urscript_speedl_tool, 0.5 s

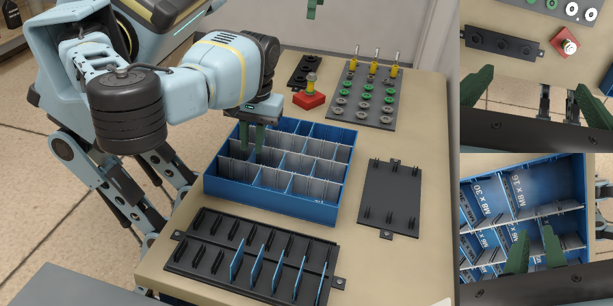R 48 540 746, 0 100 -1, -94 0 35, 20. L 229 386 1161, -1 100 0, -34 0 -94, 110. Base. Camera 631, 0 60 80, 100 0 0

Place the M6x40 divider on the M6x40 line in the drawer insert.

speedl(in_tool([0.202, -0.048, -0.002, 0.00, 0.00, 0.00]), a=5) # right
rq_move(209) # right
speedl(in_tool([0.000, 0.000, 0.000, 0.00, 0.00, 0.00]), a=5) # left
rq_move(0) # left
set_base([0.000, 0.000, 0.000])
